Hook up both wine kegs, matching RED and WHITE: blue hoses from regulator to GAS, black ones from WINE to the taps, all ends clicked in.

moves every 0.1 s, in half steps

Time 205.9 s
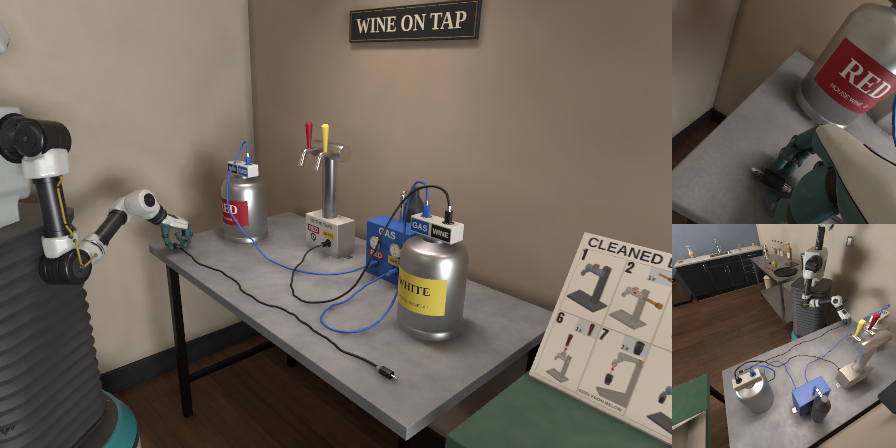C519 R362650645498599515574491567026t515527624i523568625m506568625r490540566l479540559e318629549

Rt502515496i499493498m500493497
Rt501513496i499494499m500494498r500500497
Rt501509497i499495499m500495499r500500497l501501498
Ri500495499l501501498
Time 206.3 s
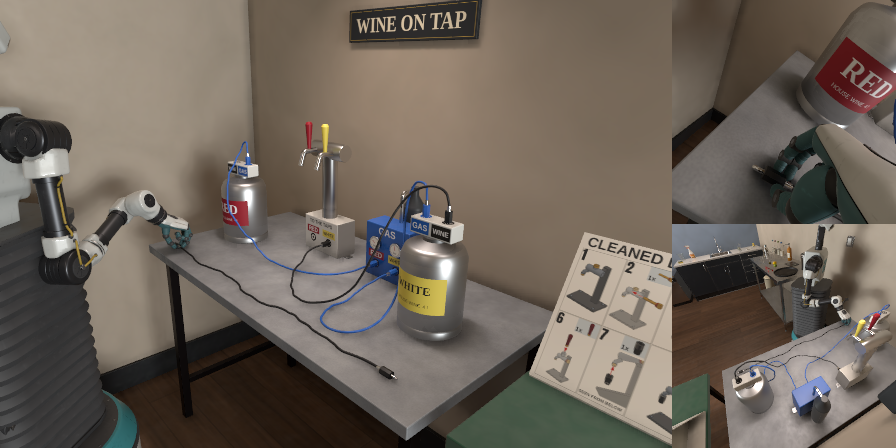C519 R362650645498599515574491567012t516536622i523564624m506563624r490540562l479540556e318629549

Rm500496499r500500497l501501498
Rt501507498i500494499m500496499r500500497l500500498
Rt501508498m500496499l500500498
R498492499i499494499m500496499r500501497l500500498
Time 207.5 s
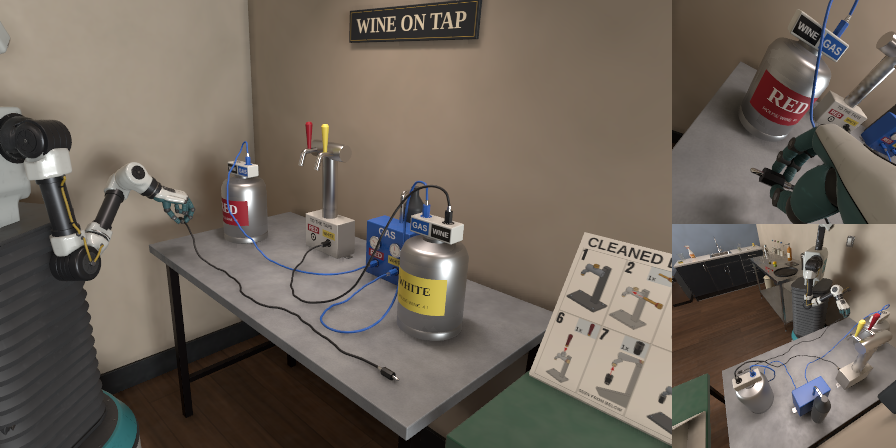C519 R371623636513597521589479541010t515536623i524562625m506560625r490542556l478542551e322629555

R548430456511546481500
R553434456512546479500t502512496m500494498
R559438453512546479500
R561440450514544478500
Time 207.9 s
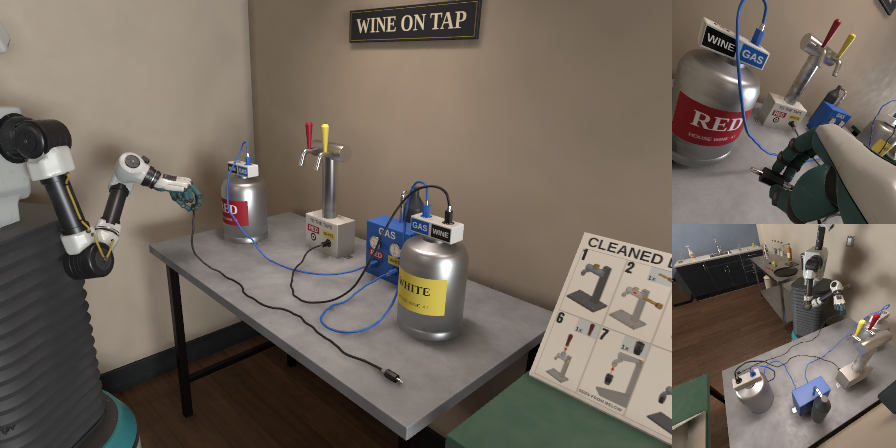C519 R384609626534591522593464507010t516536623i524562625m506560625r490543556l478542551e331628556

R559446453515538476500
R556452456514534478500
R549460463512528479500
R540466471510524482500
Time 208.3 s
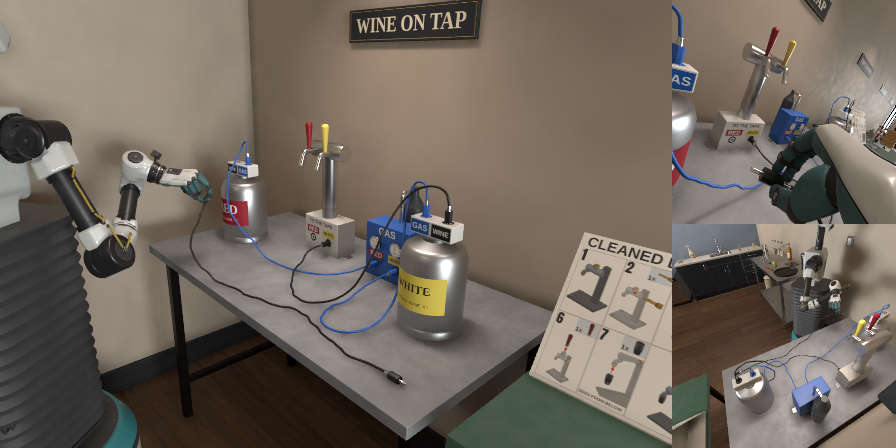C519 R397600618552582522585451482010t516536623i524562625m506559625r490543556l478542551e349621549

R521478484505514488500
R507490495
hold
hold
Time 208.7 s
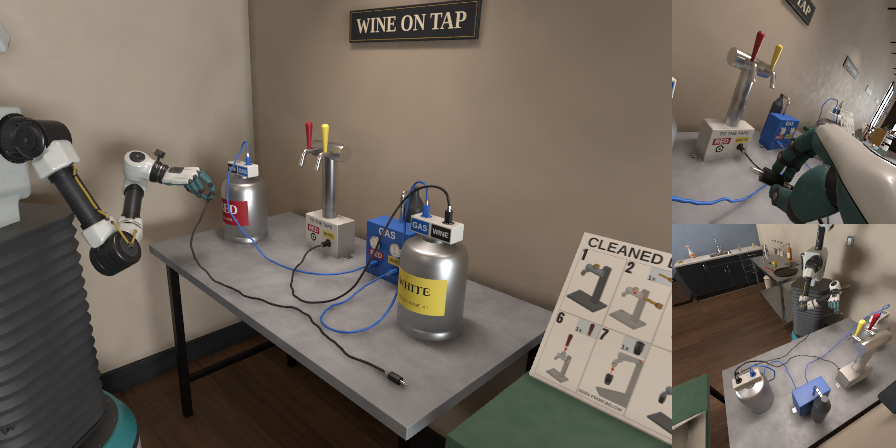C519 R399598616556580520583448478010t516536623i524562625m506559625r490543556l478542551e354618547

hold
hold
R496498502
hold
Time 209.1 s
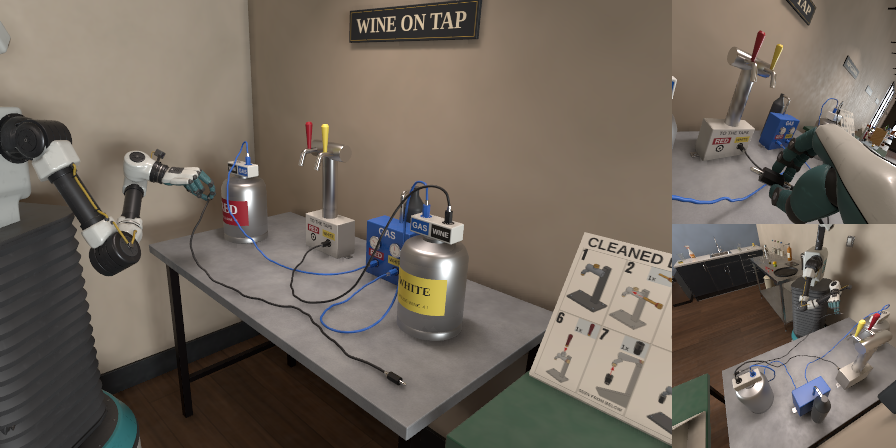C519 R399598616556580520583448478010t516536623i524562625m506559625r490543556l478542551e353619547

hold
hold
B503498499
B512491496
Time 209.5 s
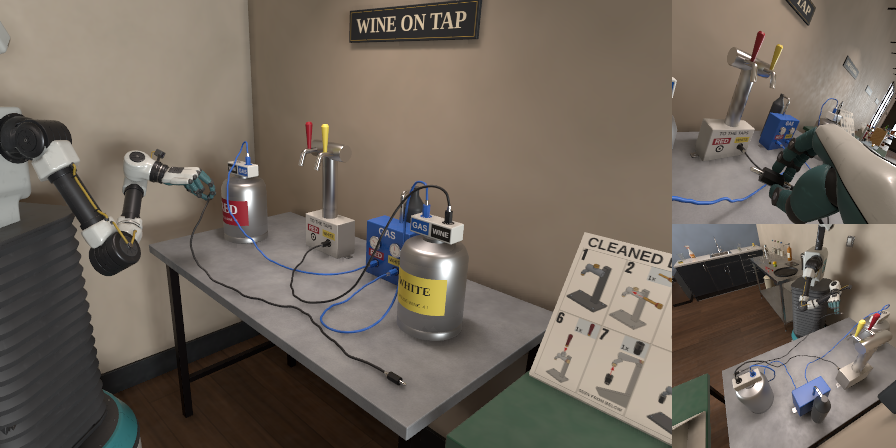C519 R399598616556580520582448477010t516536623i524562625m506559625r490543556l478542551e353619547

R500500503 B524483492
B534476489
B539472487
B538473488
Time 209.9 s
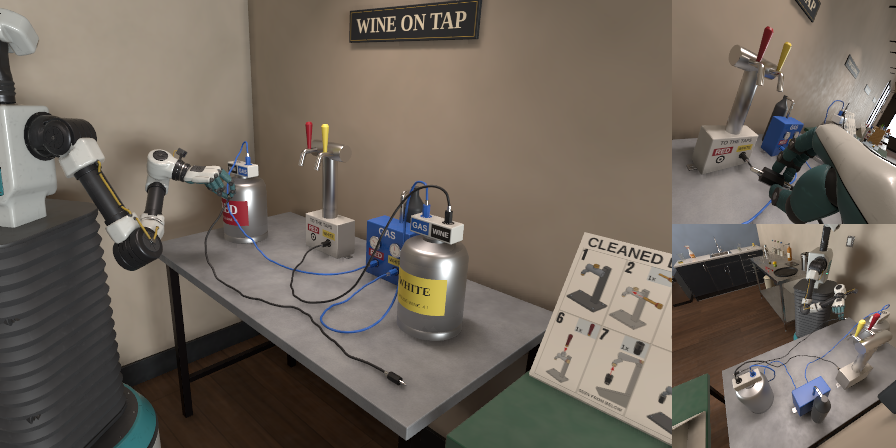C519 R416599625556581518582448475010t516536623i524562625m506559625r490543556l478542551e365618555

B531478490
B519486493
hold
hold
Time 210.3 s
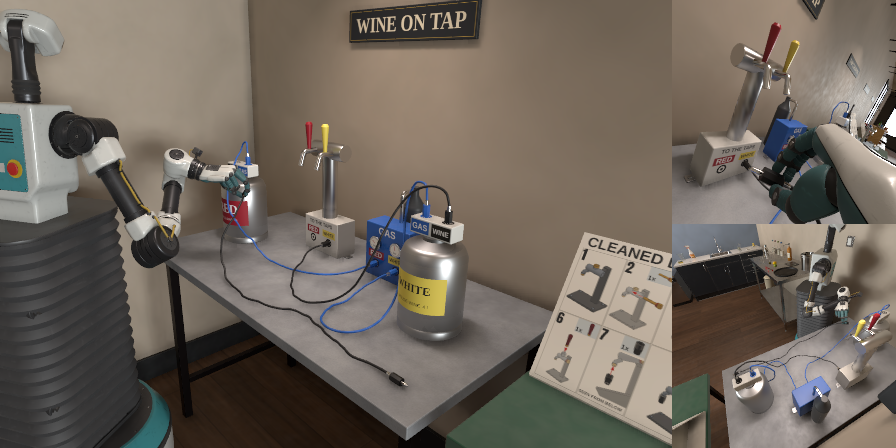C519 R423599627557581517581448473010t516536623i524562625m506559625r490543556l478542551e373619560

hold
hold
hold
hold
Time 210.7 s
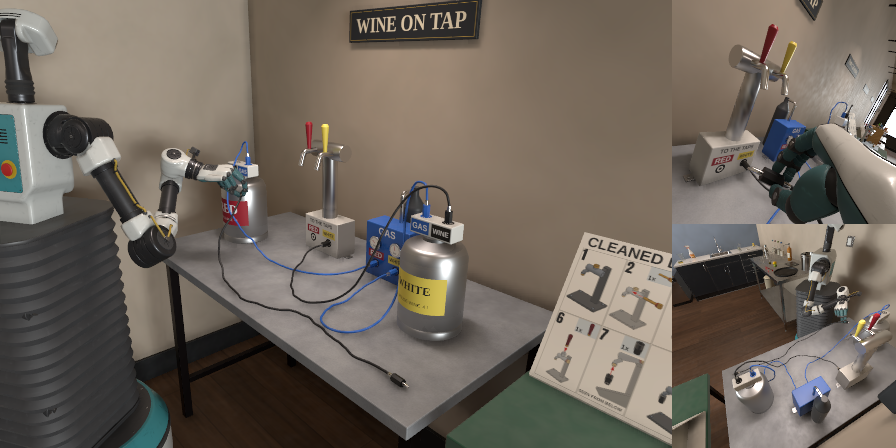C519 R423598627557580517581448473010t516536623i524562625m506559625r490543556l478542551e373619560

hold
hold
R523504504503506497500
R554514507504512495500
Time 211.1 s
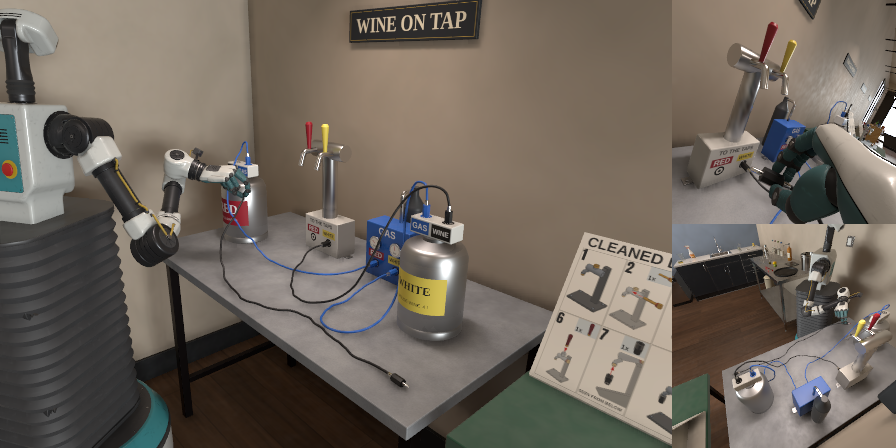C519 R426600628558580517580448471010t516536623i524562625m506559625r490543556l478542551e375618559

R582522509510518498500
R590526511517524501500
R583532510526528509500
R569536509531528519500
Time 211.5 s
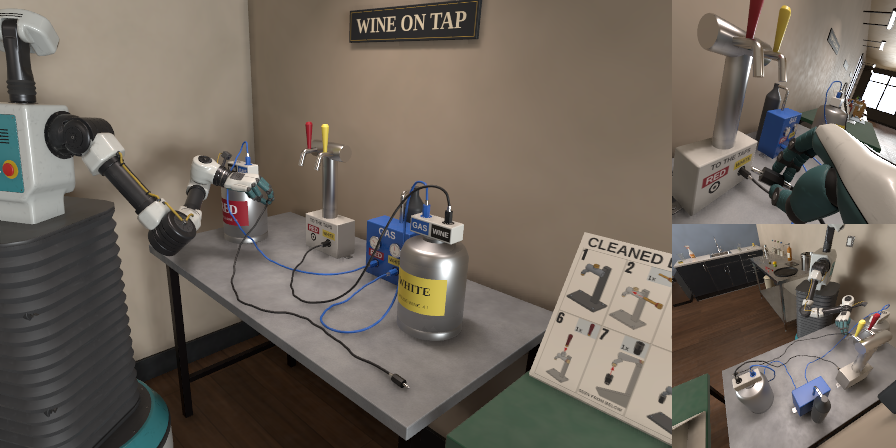C519 R444607630558580518575457450010t516536623i524562625m506559625r490543556l478542551e387608559

R566540509525526529500
R566544512512522539500
R558548509502514547500
R543550505499510551500
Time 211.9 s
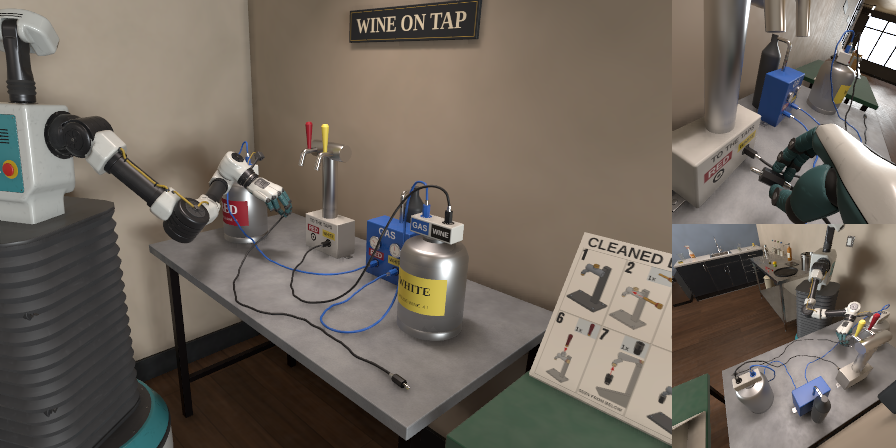C519 R457618632535592517576484437010t516536623i524562625m506559625r490543556l478542551e396601565

R534554500504512548500
R529554496509520542500
R524544494509524536500
R517528496508524531500
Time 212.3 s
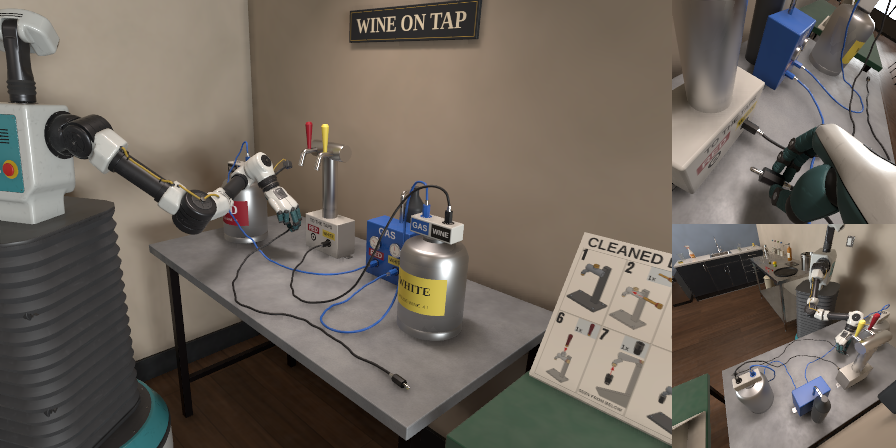C519 R462629631508598519567509426010t516536623i524562625m506559625r490543556l478542551e400597571

R507512501506520524500
R502502501503514518500
R499496502499508510500i498491497m499494497
hold
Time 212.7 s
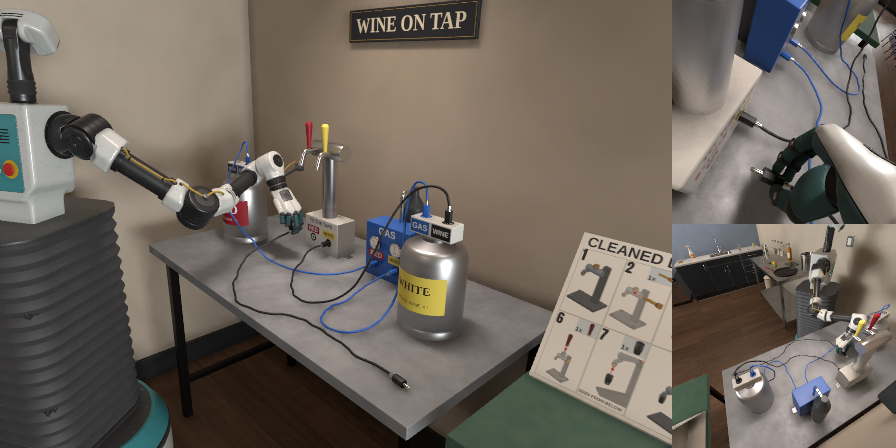C519 R463630632499598521558517420010t516536623i523562625m506559625r490543556l478542551e400596578

hold
hold
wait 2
R498494496
hold
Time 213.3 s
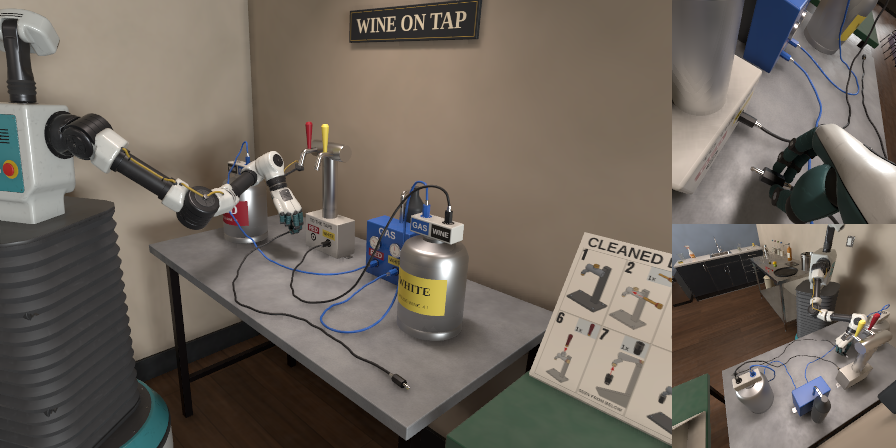C519 R463630631499598520558517420010t516536623i523562625m505559624r490543556l478542551e400596578

hold
hold
R512512508
R524528515503498500500
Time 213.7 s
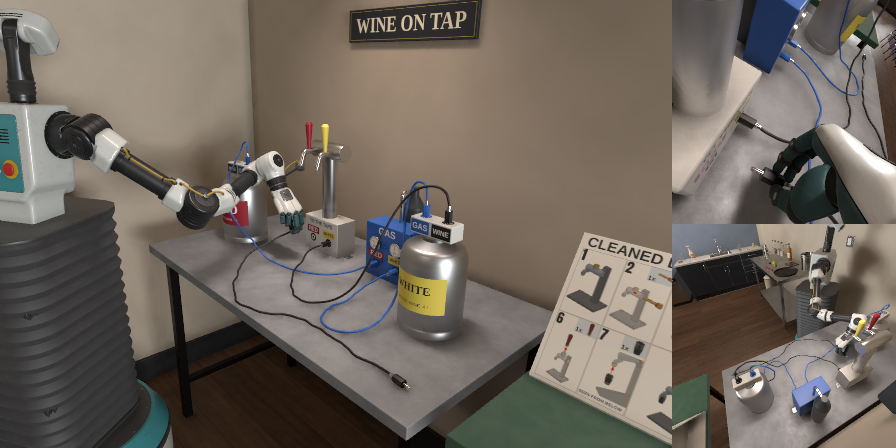C519 R464631632500598520558517420010t516536623i523562625m505559624r490543556l478542551e400597580

R526542522
R522540521
R516530521
R511518518t500512496i499491497
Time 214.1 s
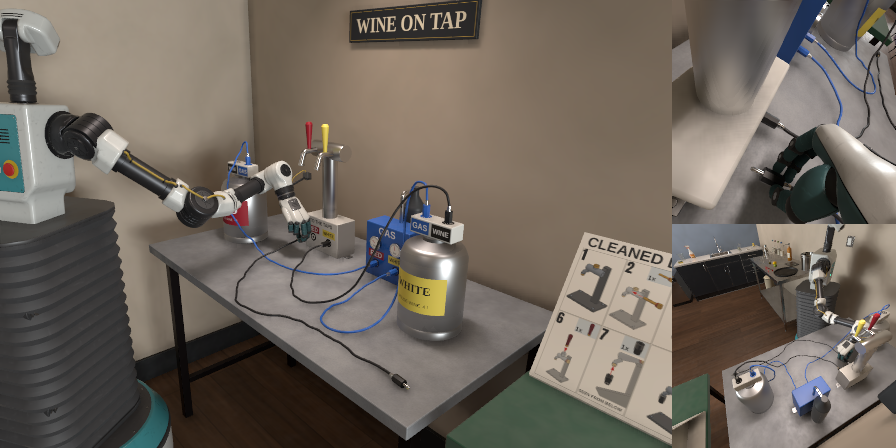C519 R469640636499598521559518421010t516536623i523562625m505559624r490543556l478542551e396599590

R508506512
R506500505
R505496504
R503496505
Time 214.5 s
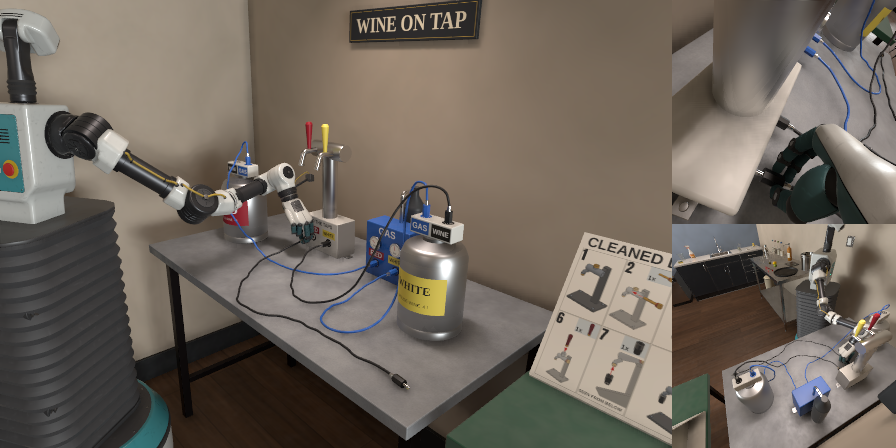C519 R471641639499598521559518421010t515536623i523562625m505559624r490543556l478542551e396599594

R505494507
R503494505
R502494504
R500496503
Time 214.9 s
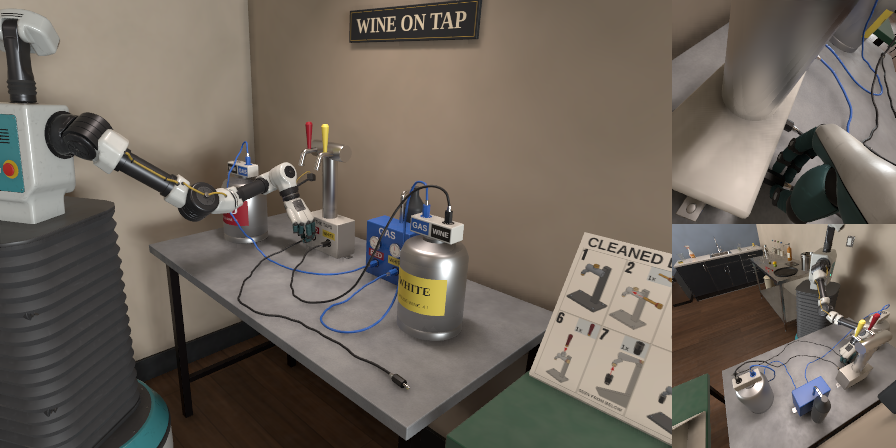C519 R473641640499598521559518421010t515536623i523562625m505559624r490543556l478542551e396597597

R500496503
R499496502
hold
hold
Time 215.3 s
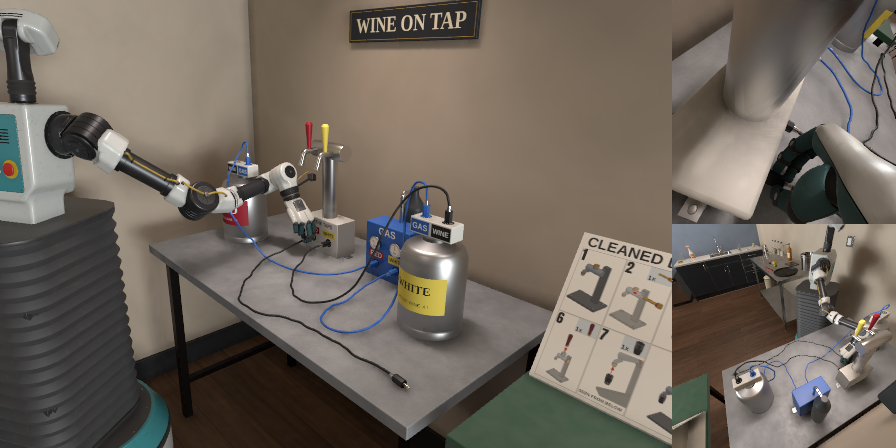C519 R473641640499598521559518421010t515536623i523562625m505559624r490543556l478542551e395597598

R499494504t503519493i498487496m500491496r500500501
R502492507t503523491i498485495m500489495
R504492511t504524490m500489494r500501500
R507492514i498484494m500488494
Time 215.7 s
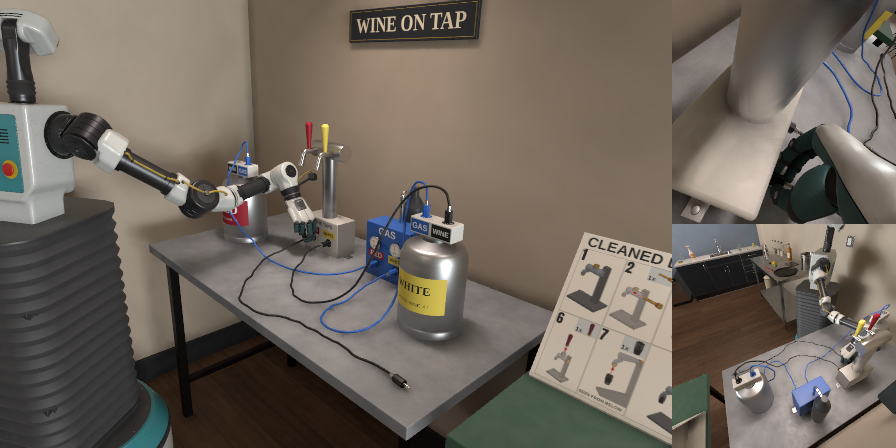C519 R474641641499598521559518421009t516537623i524562626m505559624r490543556l478542551e395596600

R505494512
R504492511
hold
hold
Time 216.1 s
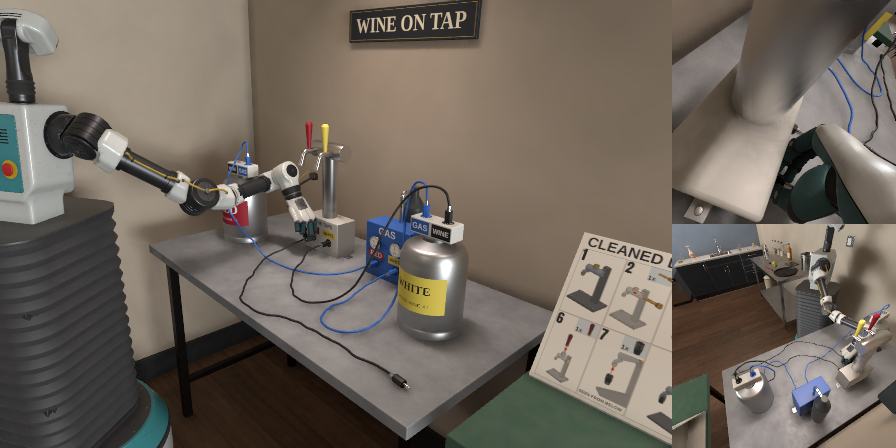C519 R474640641499598520558517421009t515537623i524562626m505559624r490543556l478542551e395595602

hold
R507494514
R509494518
R507492522
R508490525t504524490i497485495m501488495
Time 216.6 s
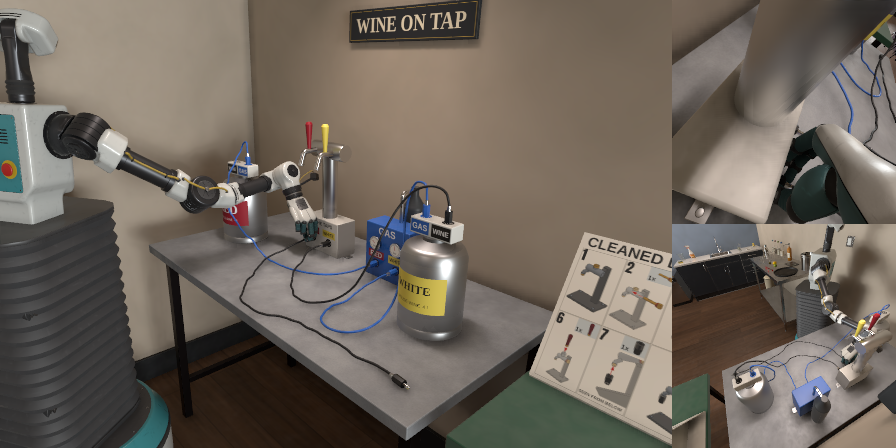C519 R475640642499598520558517420008t515537623i524562626m505559624r490543556l478542551e395594604

R507492522
R505490522
R507490522
R507490519
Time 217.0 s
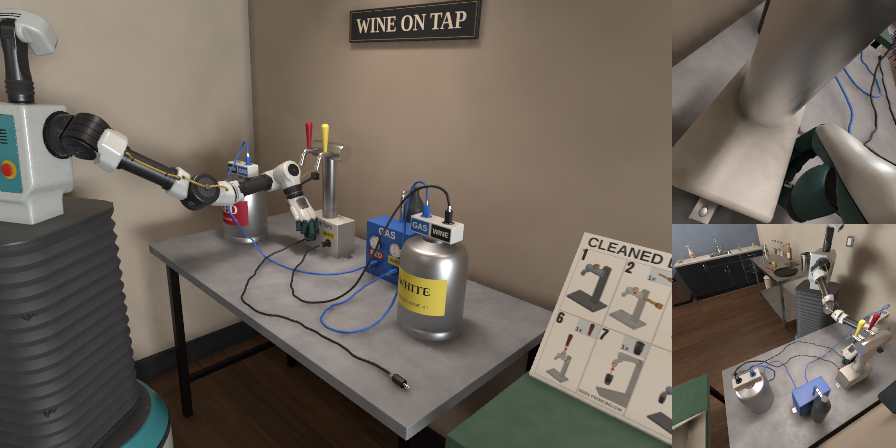C519 R475640643498598519558517420008t515539623i523563626m505560625r490543556l478542551e395593607

R507492516
R505494512t503523490i498482494m500486494
R502496510
R500496506
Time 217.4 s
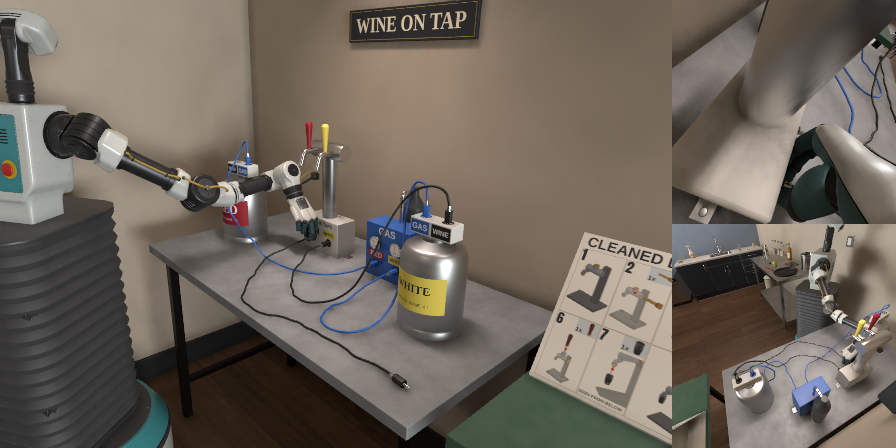C519 R475640642498598520558517420008t515538623i524562626m505560625r490543556l478542551e395594605

R499496504
R497498503
hold
Rt503525489
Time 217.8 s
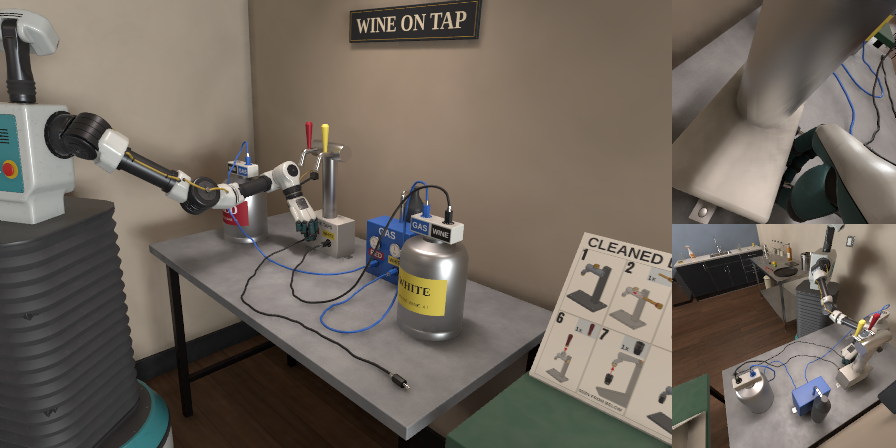C519 R475640642499598521558517421008t515538623i524562626m505559625r490543556l478542551e395595603

hold
hold
R494498498
R490498494
R490498494500498500500
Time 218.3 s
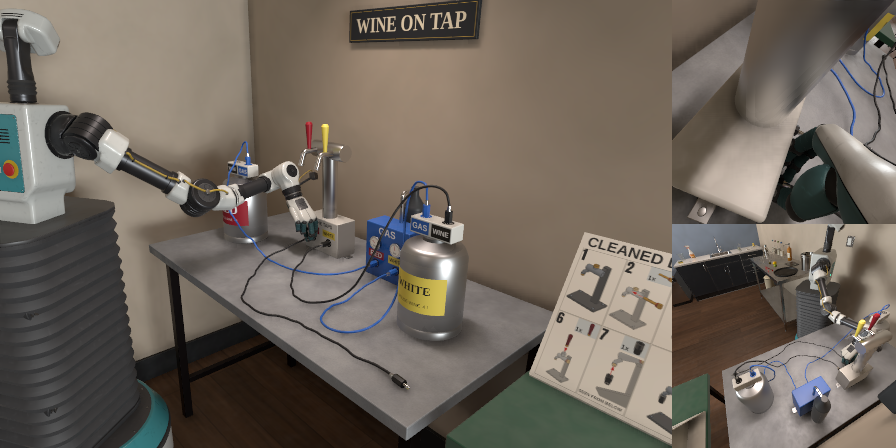C519 R475640642500598521559517421008t517538624i525562626m506559625r490543556l478542551e395596601

hold
Rt501516493i497489496m500492496r500499502l500499501
Rt499500499i498499498m500502499r500499503l501498505
Rt498488501i499506499m500510500r500497508l500499506
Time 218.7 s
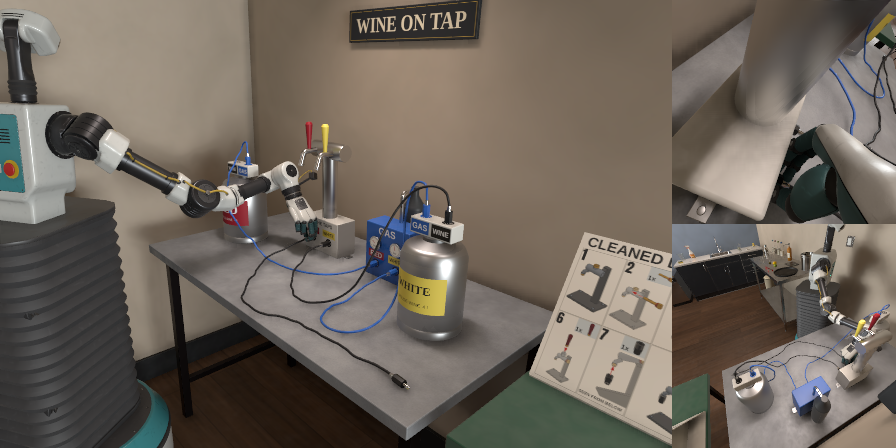C519 R474640642500598521559517421010t517536623i524563625m506560625r490542558l479540553e395596600

Rt498486501i500507500m500511501r500498507l501498507
Rt498487501i500507500m500509501
Rt499495500i500503500m500503500r500500502
Rt500499500r500500502l500500501
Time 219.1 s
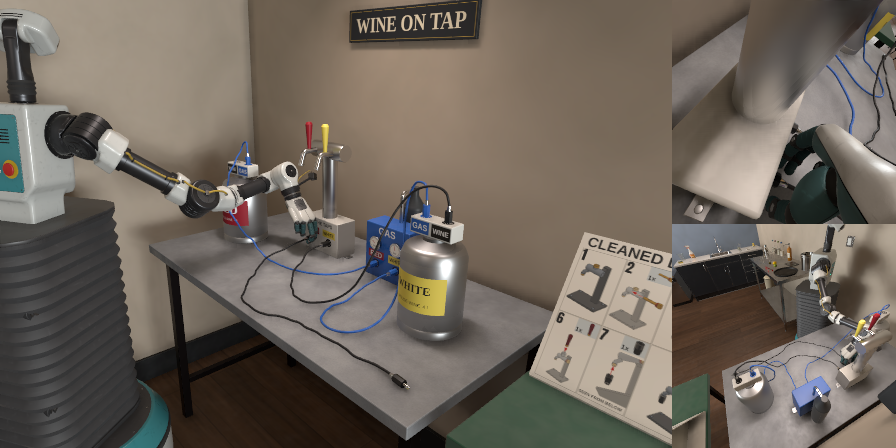C519 R474641642499598521559518421032t515523624i524570625m506570625r490540565l479539559e395596600

R497492497t500501500m500499500
R498474493
R495456485500502500500
R476456469
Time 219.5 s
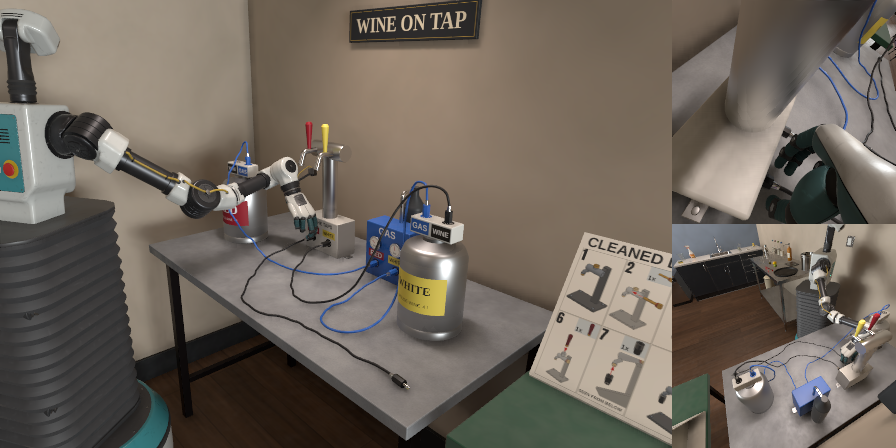C519 R473635640499598521559518421030t515524624i524570625m506569625r490540566l479539559e396596598

R454468453
R446480449
R451484453
R466490472
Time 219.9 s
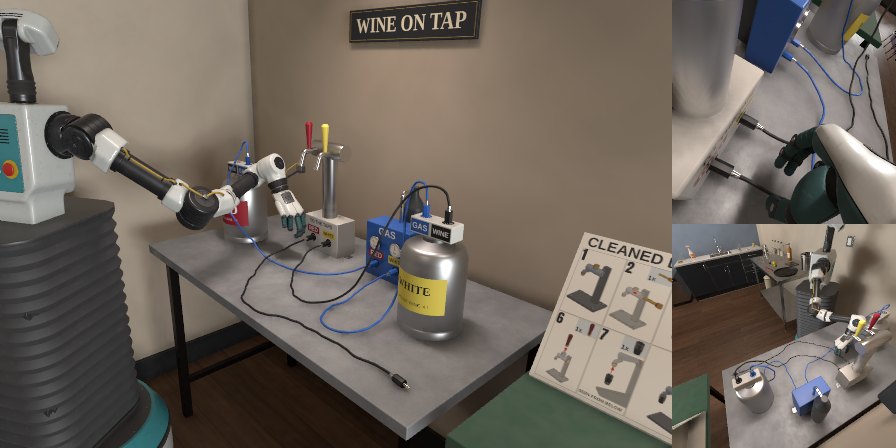C519 R464632630500598521559517421030t515524624i524570625m506569625r490540566l479539559e400597578

hold
R496498499
hold
R497494497t500495500i500505500m500505500
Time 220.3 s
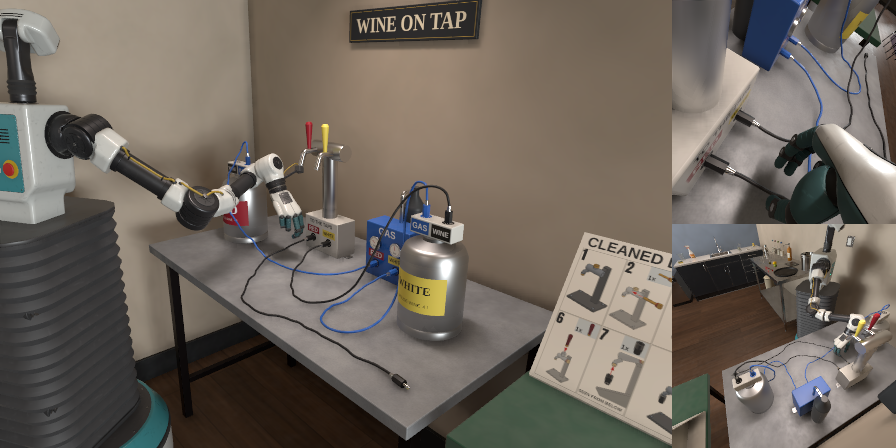C519 R463632630499598521559518421031t515524624i524570625m506569625r490540566l479539559e401596575

R493480502499496489500t500483500i500517500m500517500
R485464508498490475500t500472500i500528500m500528500
R477448515497482463500t500471499i500528500m500529500
R473436516496478455500i500518499
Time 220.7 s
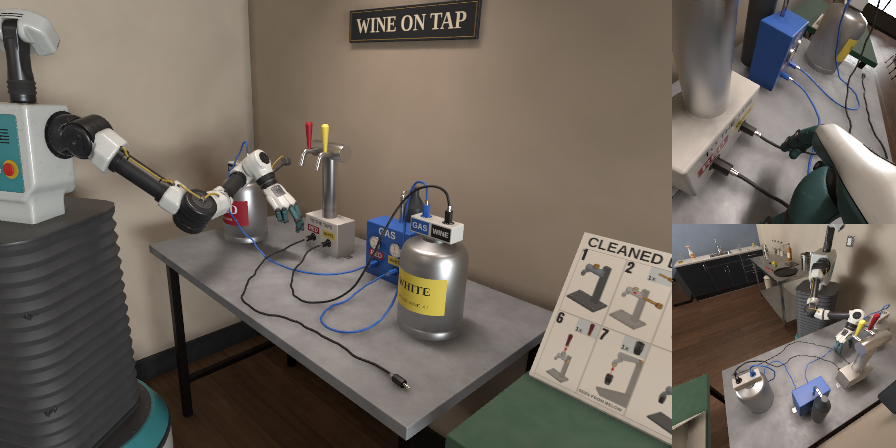C519 R461624632517597520568504427091t515495624i524601626m506599626r490540566l479539559e400597571

R467426517496478452500
R460420516496478449500
R450410515494480448500
R445400516493480449500
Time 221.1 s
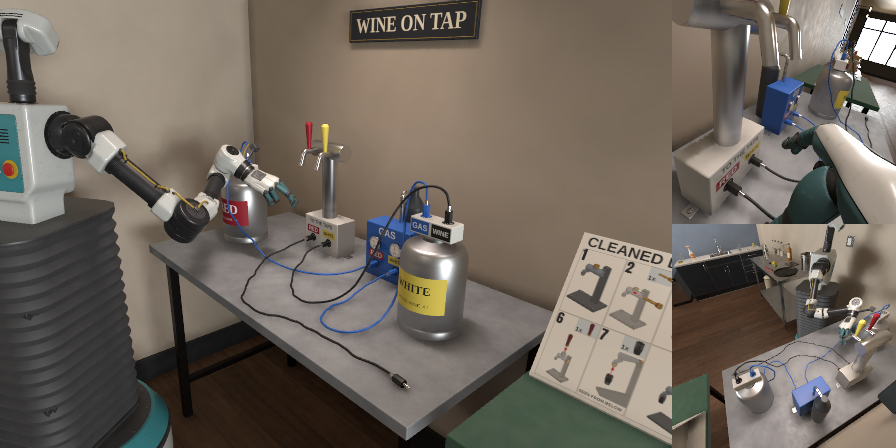C519 R453606635547585522574475438096t515490623i524602626m506604626r490540566l479539559e395603568

R440392515490484453500
R439388514488488458500
R436384514487492468500
R436382514487494476500
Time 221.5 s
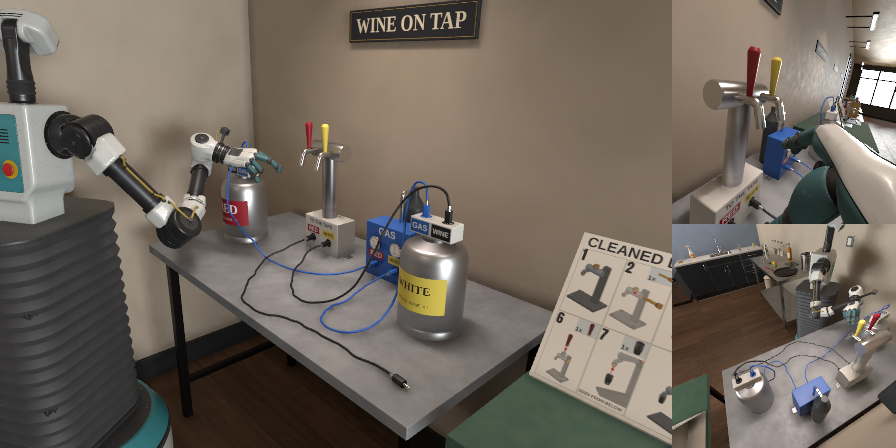C519 R441582638567572520569451447096t515490623i524602626m506604626r490540566l479539559e386611578

R435382515486498483500
R433386517485500487500
R428390526481498494500
R421400538479496500500
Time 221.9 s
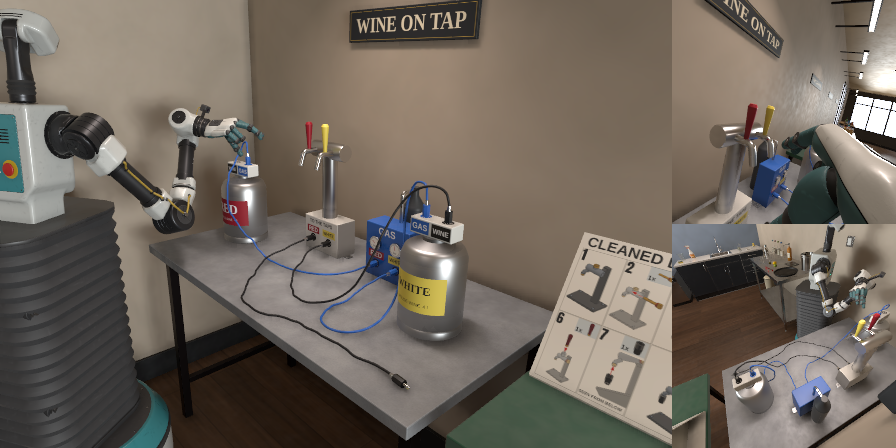C519 R429562641571569514566441453096t515490623i524602626m506604626r490540566l479539559e373613606

R414424558472494508500
R410452578463492513500
R411484592457490516500
R419510599455488516500
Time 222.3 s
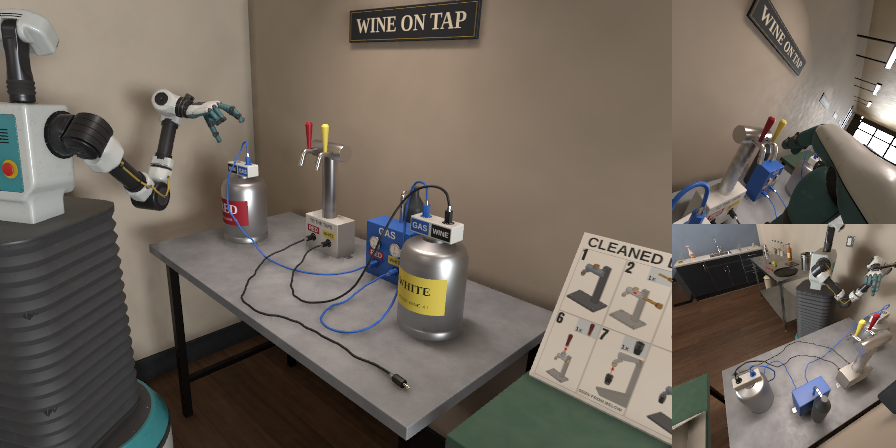C519 R408553658564577496574437475096t515490623i524602626m506604626r490540566l479539559e347603634

R432534602453486515500
R443550607450484515500
R460566605450482515500
R474578601451480514500
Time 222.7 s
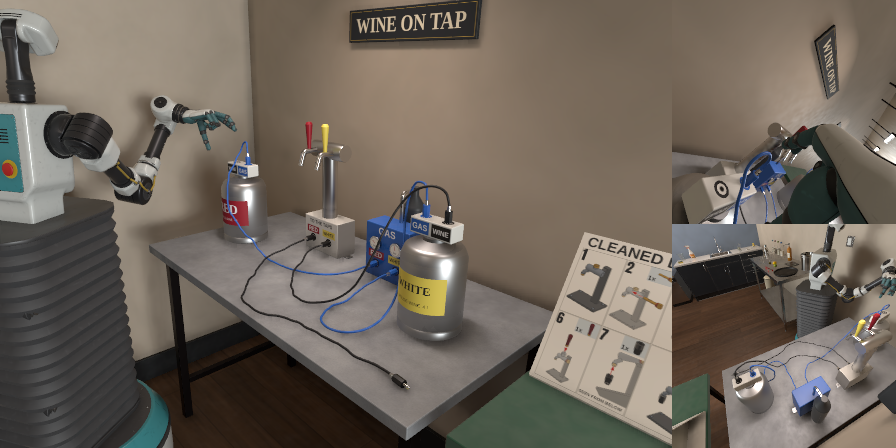C519 R398565679557578474581442506096t515490623i524602626m506604626r490540566l479539559e333599639

R488592595453480512500
R496600585451480511500
R500610571451480511500
R503616558454480511500
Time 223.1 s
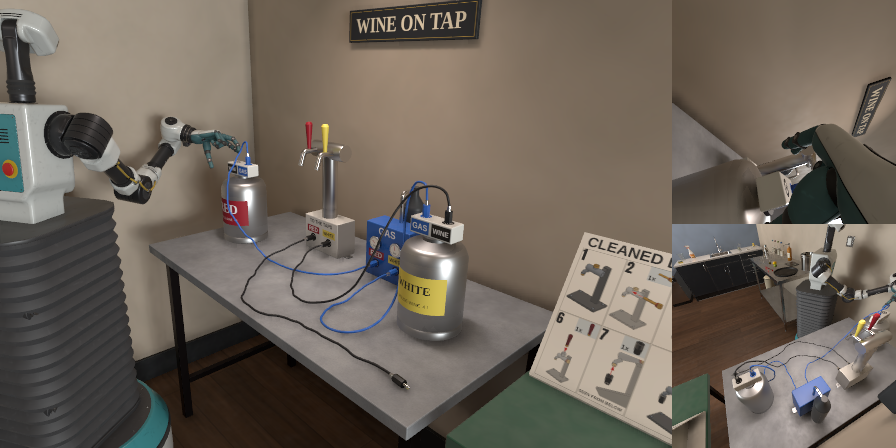C519 R397586695557569455582456537096t515490623i524602626m506604626r490540566l479539559e332599639

R505624538454482511500
R505628522453484512500
R505628507456486512500
R505622494457488511500
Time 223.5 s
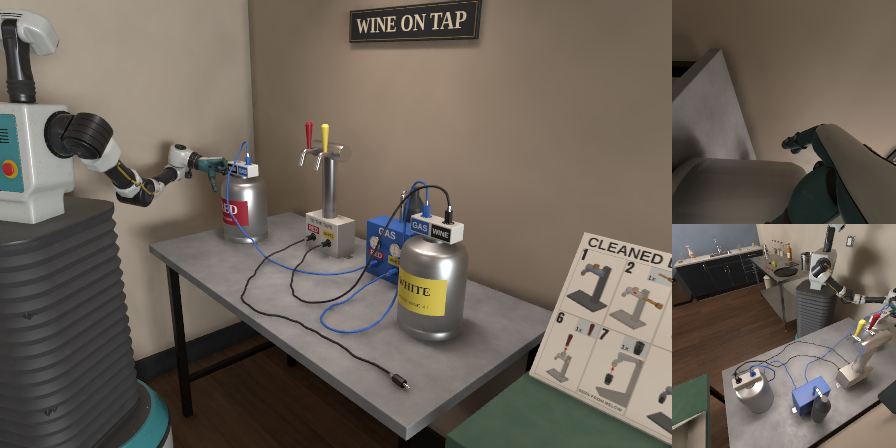C519 R398613699557555440580479557096t515490623i524602626m506604626r490540566l479539559e334601638

R504608485463488510500
R504590483468490510500
R503572484475492508500
R500552487480494504500
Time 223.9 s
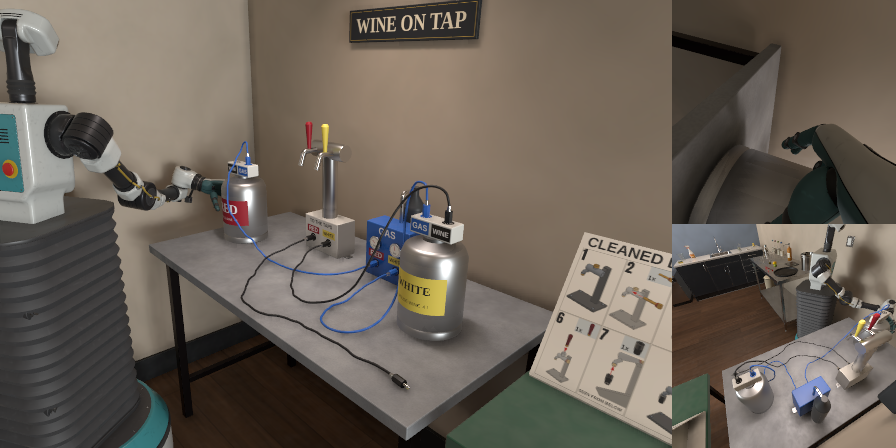C519 R400631696559544432576498564096t515490623i524602626m506604626r490540566l479539559e336603636

R499528492
R498508496496500502500
hold
hold
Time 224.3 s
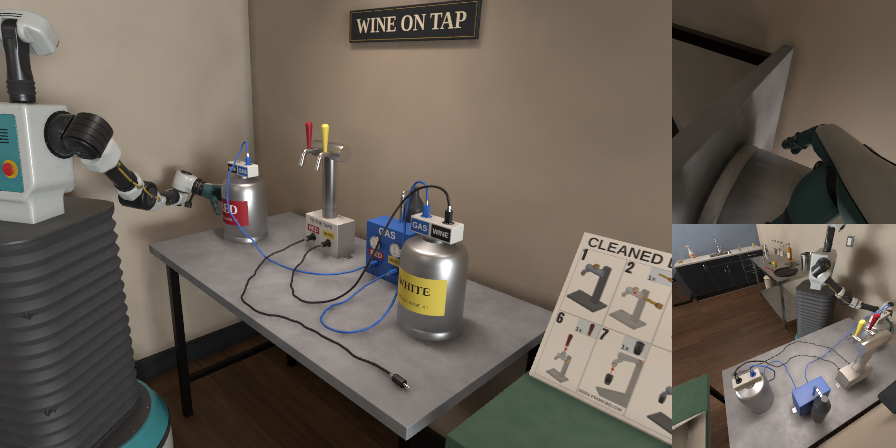C519 R400634695559542431576501565096t515490623i524602626m506604626r490540566l479539559e337603636

R508496488503500500500
R517496477
R518496473
R516496475
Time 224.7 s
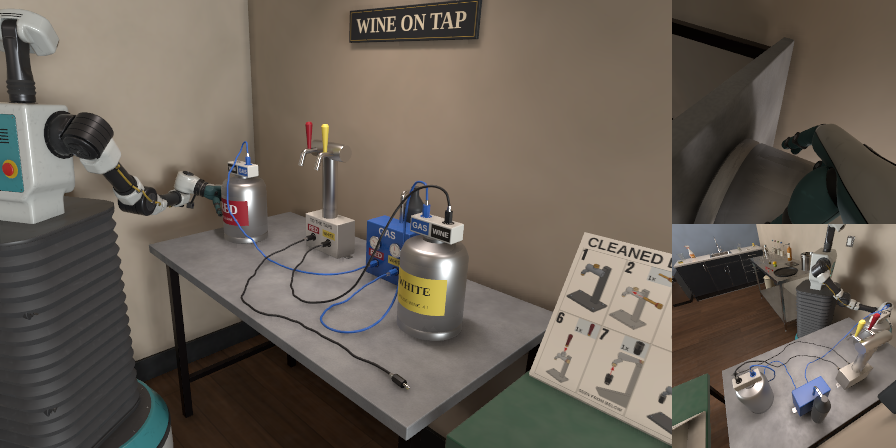C519 R403634691559543431576500565096t515490623i524602626m506604626r490540566l479539559e337606632

R519494474
R524492468
R532492459
R542492444
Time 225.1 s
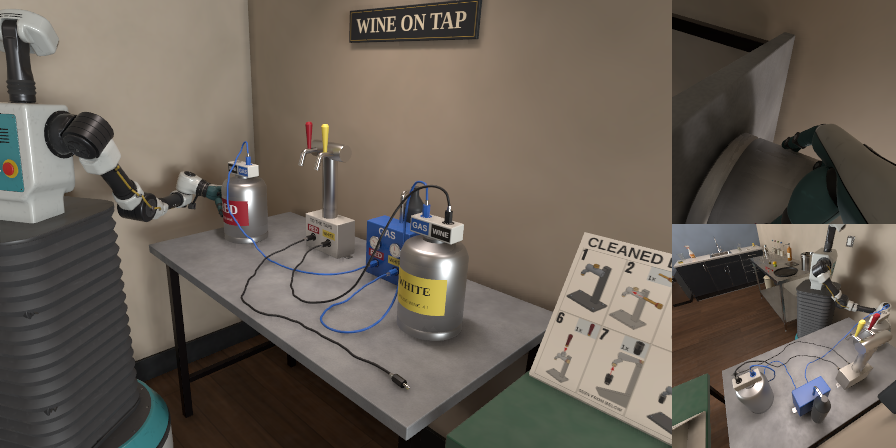C519 R406633688560542432574500567096t516487623i524602626m507607625r490541565l479539559e338610628

R555492429501504498500m498497501
R563496417t498504501m498496500
R565508411t497507502i500502499
R565512414t496510503m498494501r500498501
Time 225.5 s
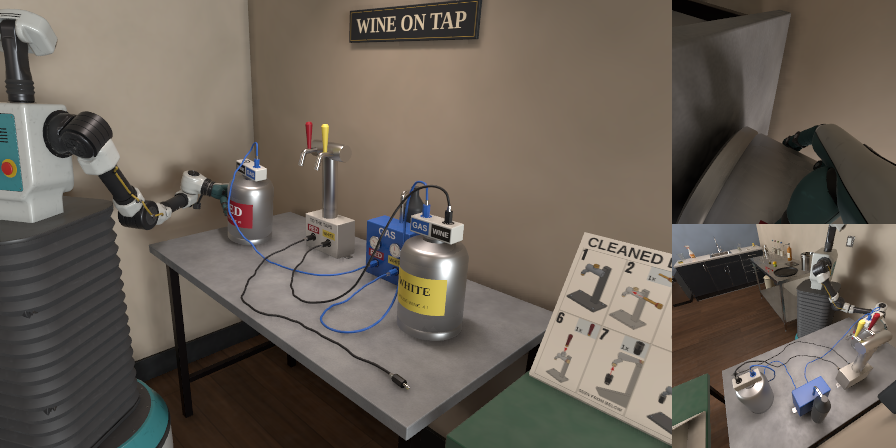C519 R414629679562541433574498567096t516480620i524606624m506609623r490541565l479539559e342615621

R567524412t497513504r500498501
R505500497500500500500t500517506i500494502m501490503r500499500 B500500500
R497504510r500500499l500500498
Rt504516506i501492503r500500498
